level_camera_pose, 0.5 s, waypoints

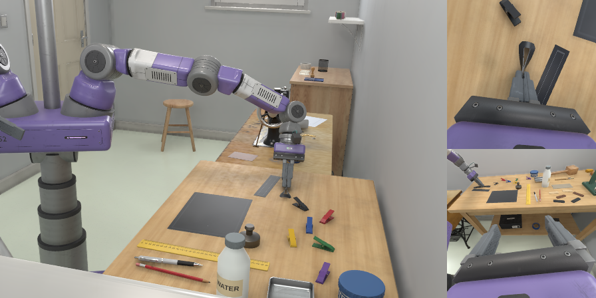R -509 331 1023, 90 40 -16, -13 -10 -99, 94. L 217 532 1280, -6 91 -41, -99 0 15, 4. Camera 1389, 1 32 95, 100 -4 0
R373583506590540484487490401094 L554633570494591459401500515004

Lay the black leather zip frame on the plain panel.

L554628570494590458401500515005
